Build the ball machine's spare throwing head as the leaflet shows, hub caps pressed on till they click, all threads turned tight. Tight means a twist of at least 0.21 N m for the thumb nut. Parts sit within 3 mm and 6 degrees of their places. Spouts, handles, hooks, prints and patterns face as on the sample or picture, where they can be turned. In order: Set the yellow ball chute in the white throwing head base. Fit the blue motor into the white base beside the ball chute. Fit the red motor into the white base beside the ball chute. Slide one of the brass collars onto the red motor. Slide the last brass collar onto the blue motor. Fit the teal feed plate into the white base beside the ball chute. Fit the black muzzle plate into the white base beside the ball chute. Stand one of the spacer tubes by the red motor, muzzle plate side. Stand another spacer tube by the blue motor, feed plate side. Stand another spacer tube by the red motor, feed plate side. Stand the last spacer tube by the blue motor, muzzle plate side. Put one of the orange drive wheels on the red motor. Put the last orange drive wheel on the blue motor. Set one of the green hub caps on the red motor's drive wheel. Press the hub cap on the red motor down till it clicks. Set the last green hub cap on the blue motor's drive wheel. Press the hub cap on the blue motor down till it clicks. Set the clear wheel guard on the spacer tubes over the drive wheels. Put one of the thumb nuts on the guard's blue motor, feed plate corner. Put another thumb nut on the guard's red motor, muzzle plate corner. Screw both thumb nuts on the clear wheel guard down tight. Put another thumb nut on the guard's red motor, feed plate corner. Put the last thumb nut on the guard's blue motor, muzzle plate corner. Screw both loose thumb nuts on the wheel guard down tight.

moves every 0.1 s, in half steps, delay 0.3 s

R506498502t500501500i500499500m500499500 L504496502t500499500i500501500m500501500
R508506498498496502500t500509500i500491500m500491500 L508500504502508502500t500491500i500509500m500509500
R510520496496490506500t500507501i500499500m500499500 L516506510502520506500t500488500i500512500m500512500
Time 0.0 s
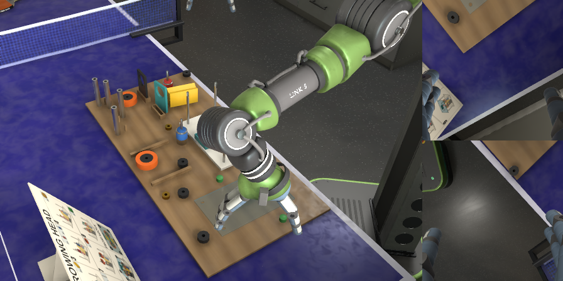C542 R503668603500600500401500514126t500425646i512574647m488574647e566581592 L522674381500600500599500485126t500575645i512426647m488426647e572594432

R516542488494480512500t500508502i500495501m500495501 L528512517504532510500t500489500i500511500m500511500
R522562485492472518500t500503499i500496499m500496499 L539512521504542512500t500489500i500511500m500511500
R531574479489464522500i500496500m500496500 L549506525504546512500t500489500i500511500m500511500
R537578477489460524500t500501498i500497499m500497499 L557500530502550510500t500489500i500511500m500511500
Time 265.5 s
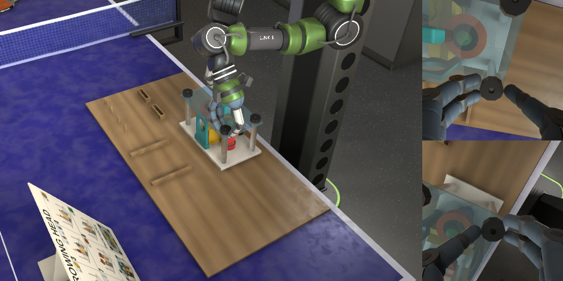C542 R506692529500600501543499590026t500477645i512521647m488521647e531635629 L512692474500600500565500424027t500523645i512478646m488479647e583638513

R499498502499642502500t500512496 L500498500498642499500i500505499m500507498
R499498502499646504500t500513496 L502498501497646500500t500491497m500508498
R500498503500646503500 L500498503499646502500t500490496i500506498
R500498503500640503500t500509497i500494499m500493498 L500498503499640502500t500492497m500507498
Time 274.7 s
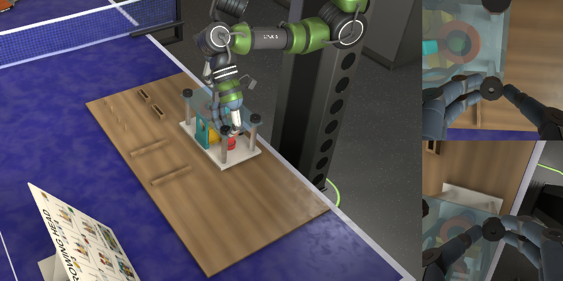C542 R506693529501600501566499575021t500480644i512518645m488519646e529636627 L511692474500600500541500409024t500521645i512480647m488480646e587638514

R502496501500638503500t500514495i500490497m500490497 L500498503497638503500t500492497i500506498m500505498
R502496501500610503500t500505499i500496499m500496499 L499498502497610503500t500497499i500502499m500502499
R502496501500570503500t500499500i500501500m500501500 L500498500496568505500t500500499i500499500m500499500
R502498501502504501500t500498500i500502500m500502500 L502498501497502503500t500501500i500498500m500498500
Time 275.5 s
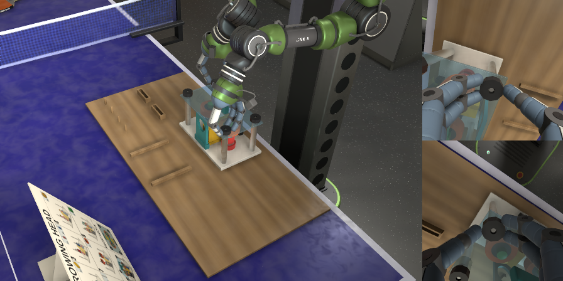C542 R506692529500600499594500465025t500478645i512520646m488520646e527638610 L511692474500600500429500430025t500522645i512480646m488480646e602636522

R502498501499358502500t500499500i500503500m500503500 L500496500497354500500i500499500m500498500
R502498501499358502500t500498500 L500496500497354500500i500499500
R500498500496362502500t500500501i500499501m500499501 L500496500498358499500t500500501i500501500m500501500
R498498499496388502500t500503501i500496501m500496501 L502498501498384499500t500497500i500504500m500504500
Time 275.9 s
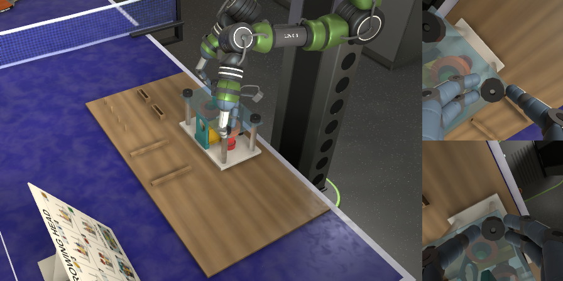C542 R506692529501600501599499516029t500476645i512522646m488522646e527637619 L512693474501600501473501404032t500525645i512477646m488477646e597637518

R498498499496424502500i500495500 L503498500498420499500t500496500
R498498499496484502500t500502499i500498499m500498499 L502498501498484499500t500496500i500504500m500504500
R502498501499546502500t500509497i500493498m500493498 L502498501500548500500t500495499i500503499m500503499
R502498501500594500500t500504499i500497499m500496499 L500498500500598500500t500486495i500511497m500510497
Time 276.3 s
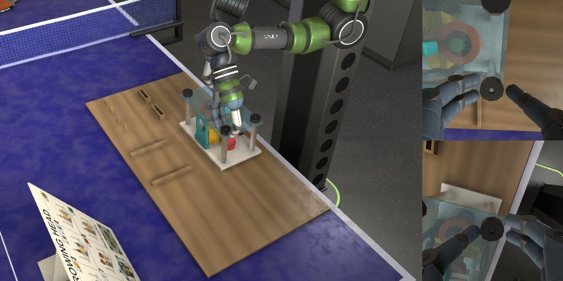C542 R506693529501600502560498580031t500475645i512524647m488524647e530635628 L512692474499600500548501412032t500525645i512476646m488476646e585638514

R502498501500624500500t500509497i500493498m500492498 L500500500500626500500t500481492i500515495m500514495
R499498502499638502500t500515495i500490497m500489497 L500498500500638500500t500483493
R499498502499644502500t500516494 L499498502500644500500
R499498502500644503500t500514495i500492497m500491497 L500496503499644502500t500484494m500512496
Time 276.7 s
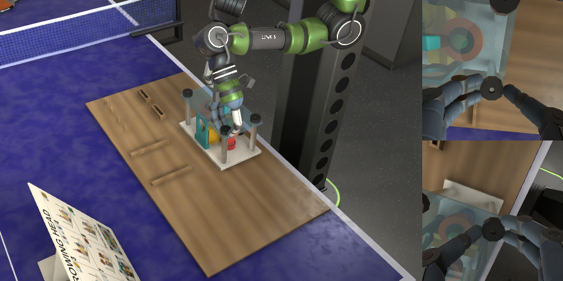C542 R506693529500600501560499580023t500479645i512518646m488519646e530635628 L512692474500600500549500413023t500521645i512481646m488481646e586638514

R500498503500642503500t500511496i500493498m500492497 L500496503497644503500t500485494i500512496
R500496503500626503500t500506499i500496499m500496499 L499496502497626503500t500491497i500507498m500506498
R500496503500592503500t500501500i500499500m500499500 L499496502497590503500t500499500i500501500m500501500
R500496503502556501500t500499500i500501500m500501500 L499496502497554503500t500501500i500498500m500498500
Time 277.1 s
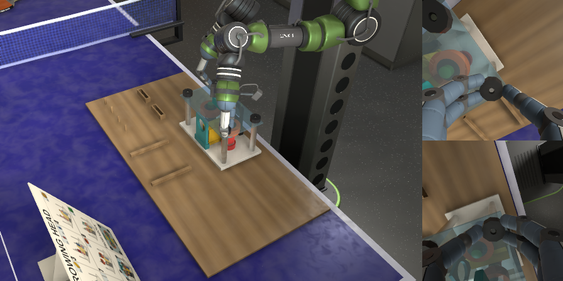C542 R506693529501600500598499519021t500480644i512518646m488518646e527637619 L511693474501600501476502403021t500520644i512482646m488482645e597637518

R502498501502528501500t500497500i500502500m500502500 Lt500502500i500497500m500497500
Rt500496500i500503500m500503500 Lt500502500i500497500m500497500
Ri500503500
Rt500499500
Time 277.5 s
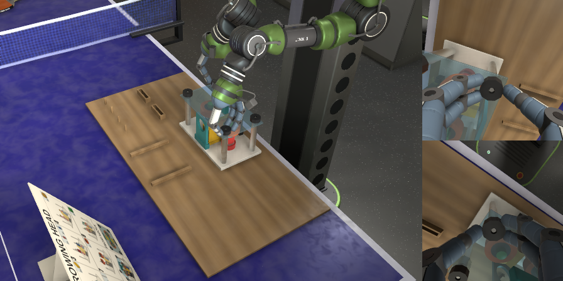C542 R506692529500600499593500464023t500479645i512519646m488520647e527638610 L511692474501600500427501431024t500521645i512480646m488480646e602636522

Rt500499500i500503500m500503500 Li500498500m500499500
Rt500499500 Lt500502500m500498500
R502498501500482500500t500498500i500502500 L503500503500482500500i500498500
R502500501500442500500 L504500501500444500500t500502501m500498501
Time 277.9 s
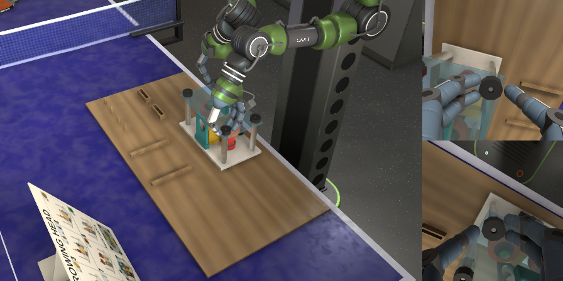C542 R506692529500600500591500459031t500475645i512523647m488523647e527638608 L511692474500600500424500434029t500523645i512477646m488478646e602636522

R502500501500404500500i500501500 L504500501500404500500t500502501
R500500503500376500500 L503500500500374500500
R499498502500364500500 L500498500499360502500
R499498502499358502500 L500496500497354500500
R500498500499358502500 L500496500497354500500
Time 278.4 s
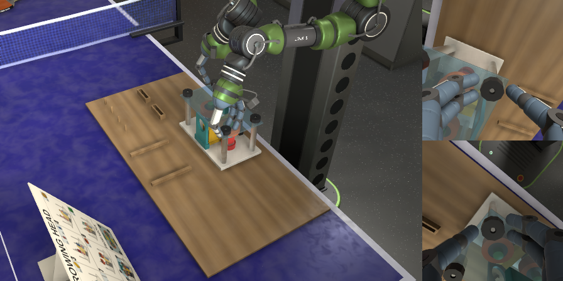C542 R506692529500600500598500480034t500474645i512525647m488525647e527638612 L512693474501600501441501420034t500526645i512475646m488475647e602636521

R502498501499360502500 L500496500497356500500
R501498498496372502500t500504500i500495500m500494500 L500498500498368499500t500495500i500505500m500506500
R500498497496404502500 L501498498498402499500
R500496497496450502500t500504501i500495500 L503498500500450497500t500495500i500505500
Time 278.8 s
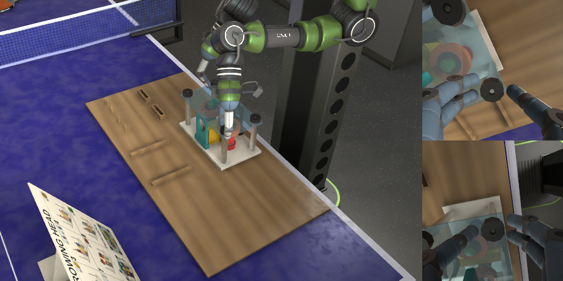C542 R506693529501600501585499552035t500473645i512525647m488525647e528636624 L512693474500600501512501401034t500526646i512475646m488475647e592637516

R500498500499516502500t500501500i500499500 L502498501501520498500t500495498i500503499m500504498
R500498503500570500500t500507498i500494498m500493498 L502498501500578500500t500490497i500507498m500508497
R500500503500610500500t500514495i500489497m500488496 L502498501500620500500t500489496i500509497m500510497
R500498503499630502500t500509497i500493498m500492497 L502498501500640500500t500489496
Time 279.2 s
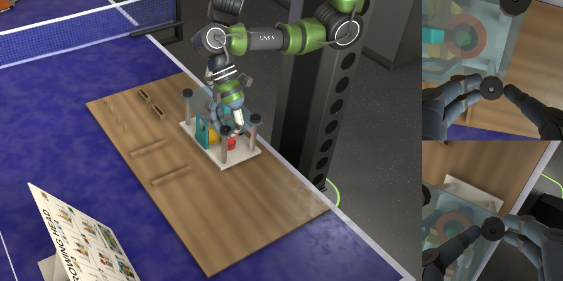C542 R506692529500600501543499590026t500477645i512521647m488520647e531635629 L512693474500600500565500424026t500522646i512479647m488479647e583638513

R499498502497638503500i500496499m500494498 L502498501500648500500m500508498
R499498502499642504500t500507498i500497499 L502498501499652502500t500490497i500507498
R499498502500640503500t500506498i500498499m500496498 L500498503497650503500t500491497m500507498
R500496503500634503500t500504499m500496499 L500498503497644503500t500493497i500505498m500506498
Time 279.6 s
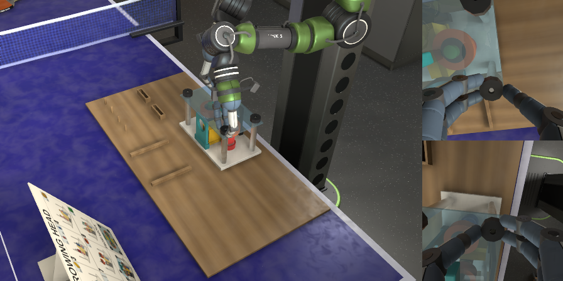C542 R506693529501600501578498562022t500479645i512517646m488518646e529636625 L511693474500600501522501402022t500520645i512481646m488481646e590637515

R500496503500606503500t500502500i500499500m500498500 L502496501496614505500t500497499i500502499m500502499
R500496503502572501500t500499500i500499500m500499500 L500496500496578505500t500499500i500499500m500499500
R500498503502538501500t500498500i500501500m500501500 Lt500501500i500498500m500497500
R500498503500518500500t500497500i500502500m500502500 Lt500502500i500497500m500497500
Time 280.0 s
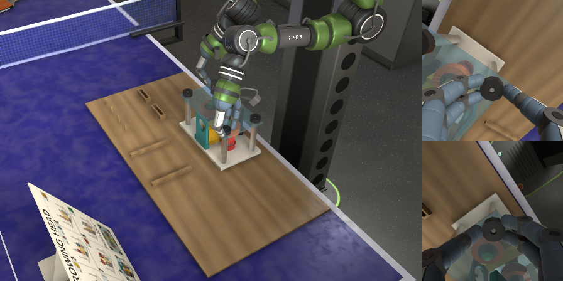C542 R506693529501600500600499492023t500479645i512519646m488519646e527637614 L511693474501600502445502417022t500521645i512481646m488482646e600636520

Rt500496500i500503500m500503500 L502498501499508502500t500503500i500496500m500496500
Rt500498500m500502499 Li500497500
Lt500502500m500497500
Ri500503500m500502500 Lt500502500i500498500
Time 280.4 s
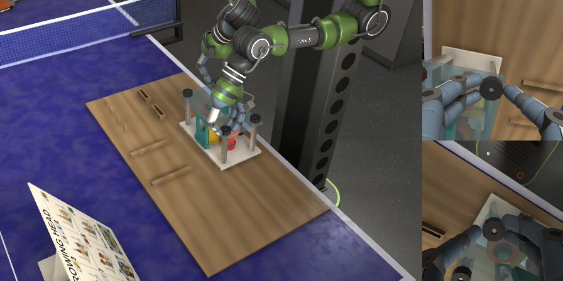C542 R506692530500600500592500462027t500477645i512520646m488522647e527638609 L511692474500600500420500439026t500522645i512479646m488479646e603636523

R502500501500496500500t500499500m500502500 L502498501500498500500
R503500500500466500500 L502498501500470500500
R501500498500424500500 L502498501501434498500
R502498501500388500500i500501500 L502498501500402500500
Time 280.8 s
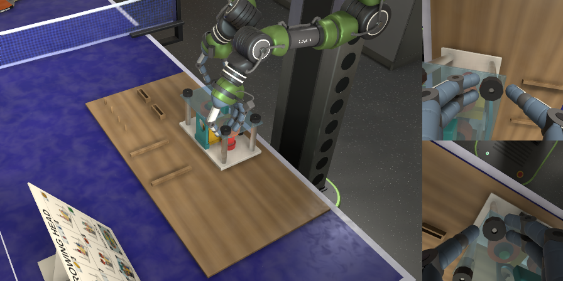C542 R506692529500600500592500461031t500475645i512523646m488524646e527638609 L511692474500600499419499441033t500525645i512476646m488475646e603635523

R502498501500370500500 L500498500500386500500
R502498501499362502500 L500498500499378502500
R500498500499360502500 L500498500499376502500
R500498500497362500500 L500498500497378500500
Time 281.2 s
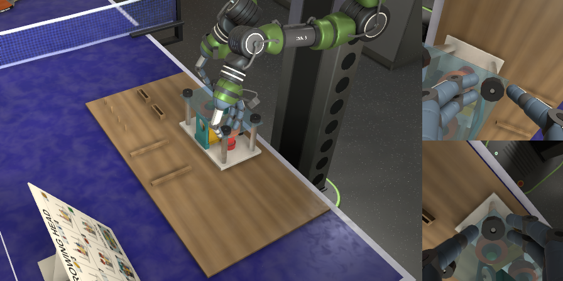C542 R506692529501600501600499499034t500474645i512525646m488525646e527637613 L512693474501600501444501417034t500526645i512475646m488475646e602636521

R500498500497366500500t500501500i500499500m500499500 L500498500497380500500
R500498497496390502500t500504500i500495500m500495500 L500498500498380499500
R500498497496424502500 L502498501500380500500t500499500m500501500
R498498499496458502500t500504500i500495500m500495500 L503498500500400500500t500496500i500504500m500505500
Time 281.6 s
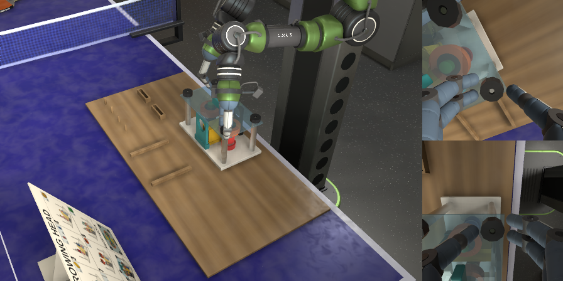C542 R506692529501600502574498567034t500474645i512525646m488525646e528636625 L512693474500600501506501400034t500526645i512475646m488475646e595637517

R500498500t500504500i500495500m500495500 L503498500498430499500
R502498501500510500500t500504500i500499500m500500501 L503498500500460497500t500496500m500505500
R502498501500540500500t500501499i500498499m500498499 Lt500496500i500504500m500505500
R500500503500566500500t500514494i500488495m500487495 L502498501500512500500t500496500m500499500
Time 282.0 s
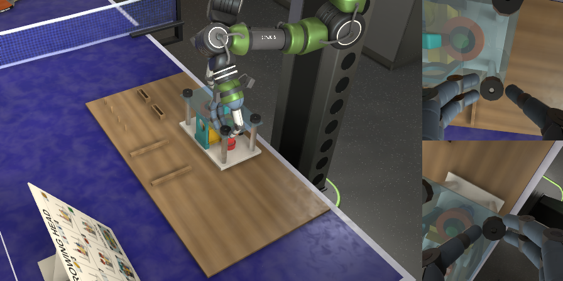C542 R506692529500600500542500591026t500478645i512521647m488521647e531635629 L512693474499600500557501418032t500525645i512475646m488476646e584638514

R500500503500578500500t500524489i500480493m500480492 L502498501500544500500t500501501i500500501m500499500
R500498503499584502500t500523490i500482494 L502498501500568500500t500492497i500506498m500508497
R502496501499586502500 L502498501500582500500t500479490i500516494m500519493
R502498501499586502500i500484494 L502500501500586500500t500469482i500524489m500526489
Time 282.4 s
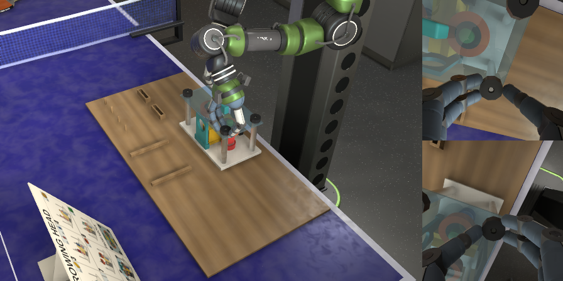C542 R506693529501600500558499582021t500480644i512518646m488518646e530635629 L512692474500600500568500426025t500521645i512479646m488479647e582638513

R502498501500586500500i500483493 L502498501500588500500t500470483i500523490m500525489
R500498503500586500500t500526488i500480492m500480492 L500496503499588502500i500524490m500526489
R500496503502584501500t500529485i500478490m500477490 L500496503499590502500
R502496501500568503500t500530484i500477490m500475489 L500496503499590502500
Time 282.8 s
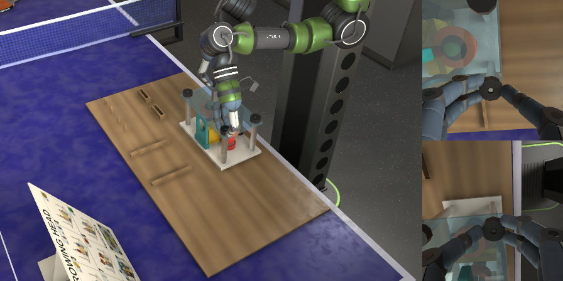C542 R506693529501600500588500548020t500481644i512518646m488518646e528636624 L512693473500600500532500405019t500518644i512481645m488482646e588638515

L500496503499588502500m500525489
R502496501 L500496503499570502500
R502496501500508500500 L502496501499544502500
L503496503499522502500
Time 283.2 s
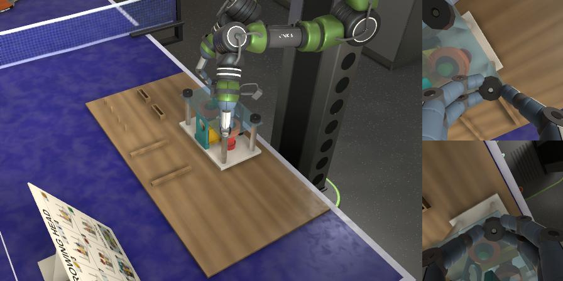C542 R506693529500600500600500508019t500481644i512517646m488518646e527637617 L511693473500600501485501401019t500518644i512481645m488482646e595637517

hold
hold
hold
hold
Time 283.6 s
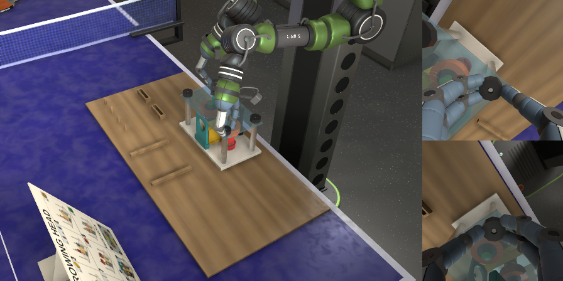C542 R506693529500600500600500504019t500481644i512517646m488518646e527637616 L511693474500600500462500408019t500518644i512481646m488482646e599636519

hold
hold
R502494501
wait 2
L503496503500522500500
L503496503498538499500
L503496503497538500500
L503496503499526502500
hold
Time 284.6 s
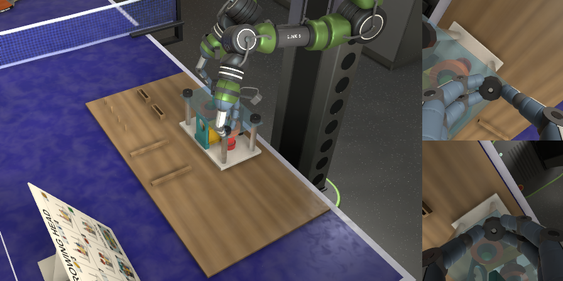C542 R506693529500600500600500504019t500482644i512517646m488518646e527637616 L511693474500600500460500409019t500518644i512481645m488482646e600636519

hold
hold
hold
R502496501499496502500t500523490i500482493m500480492 L503496503498496499500t500478489i500518493m500519492
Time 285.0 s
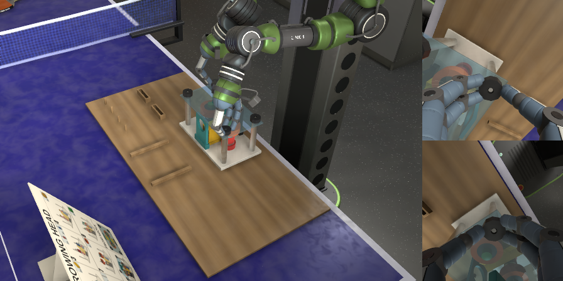C542 R506693529500600500600500504019t500481644i512517646m488518646e527637616 L511693474500600500446500416019t500518644i512481646m488482646e601636520

R502496501499490502500t500508497i500494498m500493498 L503496503500492500500t500492497i500507498m500507498
Rt500499500i500501500m500501500 L502496501500492500500t500501500i500499500m500499500
Rt500498500i500502500m500502500 Lt500502500i500498500m500498500
Rt500497500i500503500m500503500 L502498501t500502500i500497500m500497500
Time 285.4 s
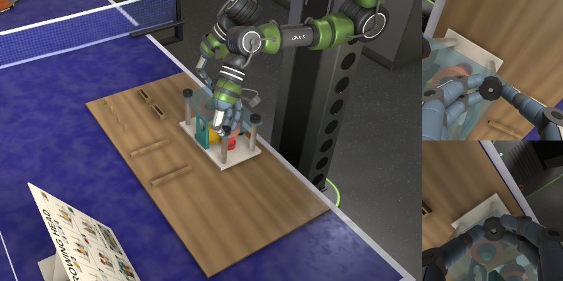C542 R506692529500600500600500505020t500481644i512518646m488518646e527637616 L511693474500600500447500415020t500518644i512481646m488482646e601636520

R502498501500500500500t500497500i500504500m500503500 Lt500503500i500496500m500496500
Rt500495501i500506500m500505500
R503496503 L502496501m500496500
R500484503 L502484501t500502500i500498500m500497500
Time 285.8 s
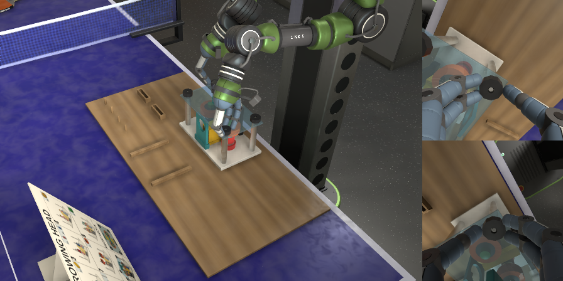C542 R506692529500600500600500508026t500478644i512521646m488521647e527637617 L511692474500600500449500414026t500522644i512478646m488479646e601636520

R498468506t500496500i500504500m500504500 L506466500500498500500t500506501i500496500m500495500
R489442517t500488500i500512500m500512500 L518440491500492500500t500514501i500487500m500487500
R477420530t500483500i500516500m500516500 L537418479500486500500t500518501i500483500m500483500
R460406550 L559406464500476500500
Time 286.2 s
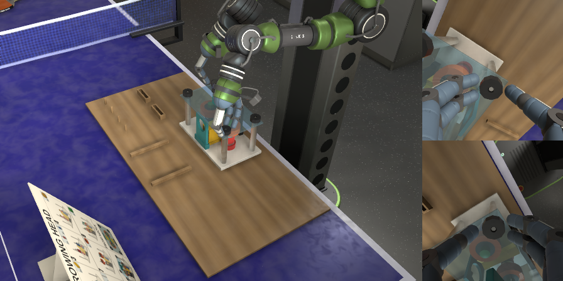C542 R506692529500600500600500508035t500474645i512526646m488526647e527637617 L511692474500600500449500414032t500524644i512475646m488476646e601636520

R445404568m500508500 L580404452500470500500t500508500i500492500m500492500
R434406581 L595408444498464499500
R428410585 L600410441498462499500
R428412585 L601412439498462499500
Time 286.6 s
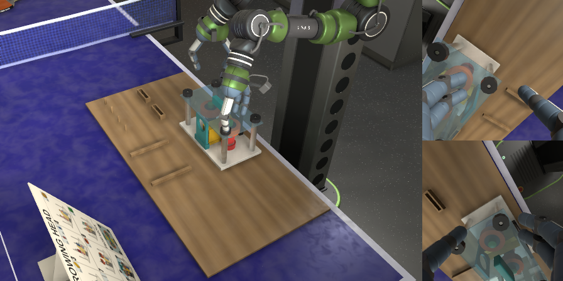C542 R502679534500600500600500508066t500458645i512541647m488541647e528637619 L517679470499600500456500410066t500542645i512459646m488459646e602636521

R429414584 L600414441500462497500
R437422575 L592424444500466497500
R446434567 L580434452500470497500
R457450550 L559450464498478499500
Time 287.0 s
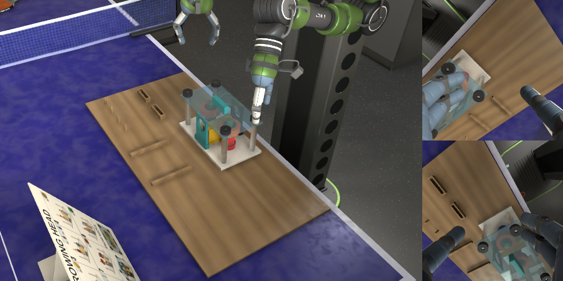C542 R491665547501600499600500508069t500456645i512542646m488543647e532636626 L532665460499600500475500403070t500544645i512457646m488457646e603635527

R470464535 L543462474498484499500
R483478520
L514488493
hold
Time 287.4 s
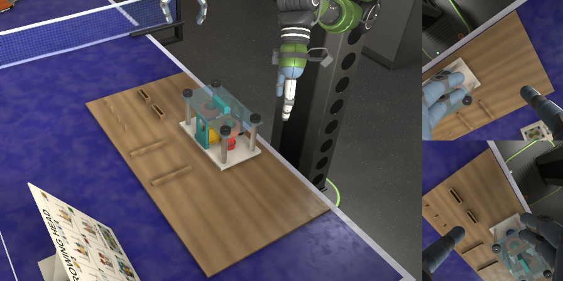C542 R482655557500600500600500508069t500456645i512542646m488543647e537635627 L544656453499600500490500400070t500544645i512457646m488457646e599635529

L503498500500498500500
hold
R502500501
hold
hold
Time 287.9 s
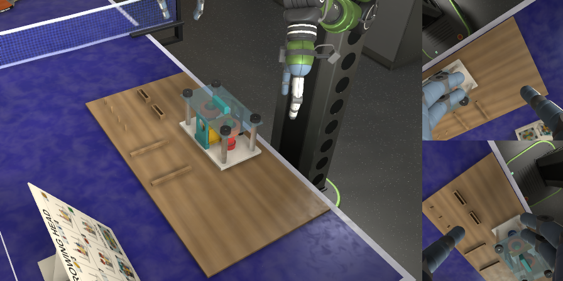C542 R480653558500600500600500508069t500456645i512542646m488543647e538635626 L546653452500600500493500400070t500544645i512457646m488457646e597636529

R502502501
L500500500
hold
hold
hold
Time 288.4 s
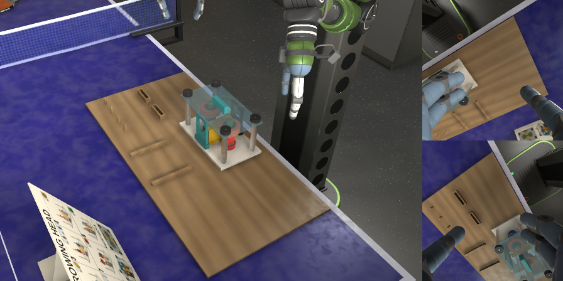C542 R480653558500600500600500508069t500456645i512542646m488543647e538635626 L546654452500600500494500400070t500544645i512457646m488457646e597636529

hold
hold
hold
hold
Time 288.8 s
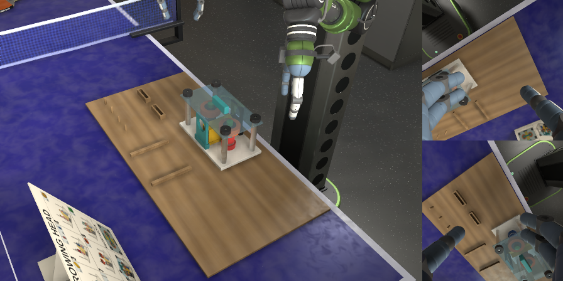C542 R480653558500600500600500508069t500456645i512542646m488543647e538635626 L546654452500600500494500400070t500544645i512457646m488457646e597636528

hold
hold
hold
hold
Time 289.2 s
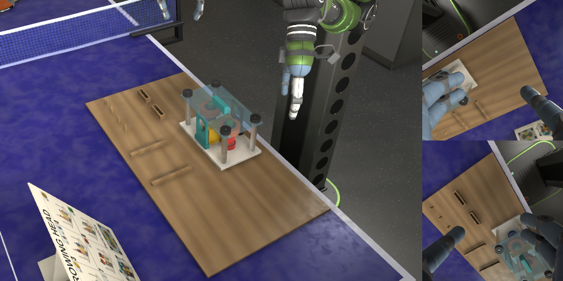C542 R480653558500600500600500508069t500456645i512542646m488543647e538635626 L546654452500600500494500400070t500544645i512457646m488457646e597636528

done
